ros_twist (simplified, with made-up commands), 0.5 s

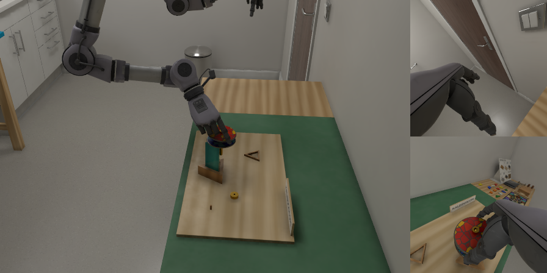R 321 -392 180, 36 10 -93, 24 -97 -1, 58, tips 14 -3 125, 25 97 127, 5 45 63, -12 43 56, -28 40 51. L 584 423 336, 7 2 -100, -48 -87 -5, 96, tips 15 12 123, 26 -105 124, 5 -106 125, -16 -106 122, -40 -102 103. Base. Camera 177 -1472 862, 8 84 -54, 100 -9 0

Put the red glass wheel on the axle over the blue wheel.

right_twist: {linear: {x: 0.001, y: 0.000, z: -0.006}, angular: {x: 0.02, y: 0.00, z: 0.00}}
right_gripper: {position: 0.043}
right_thumb: {thumb_x: 0.002, thumb_y: -0.004, thumb_z: -0.001}
right_index: {index_x: 0.000, index_y: 0.000, index_z: 0.000}
right_middle: {middle_x: 0.000, middle_y: 0.000, middle_z: 0.000}
right_ring: {ring_x: 0.000, ring_y: 0.000, ring_z: 0.000}
right_little: {little_x: 0.000, little_y: 0.000, little_z: 0.000}
left_twist: {linear: {x: 0.000, y: 0.000, z: 0.000}, angular: {x: 0.00, y: 0.00, z: 0.00}}
left_gripper: {position: 0.096}
left_thumb: {thumb_x: 0.000, thumb_y: 0.000, thumb_z: 0.000}
left_index: {index_x: 0.000, index_y: 0.000, index_z: 0.000}
left_middle: {middle_x: 0.000, middle_y: 0.000, middle_z: 0.000}
left_ring: {ring_x: 0.000, ring_y: 0.000, ring_z: 0.000}
left_little: {little_x: 0.000, little_y: 0.000, little_z: 0.000}
cmd_vel: {linear: {x: 0.000, y: 0.000}, angular: {z: 0.000}}
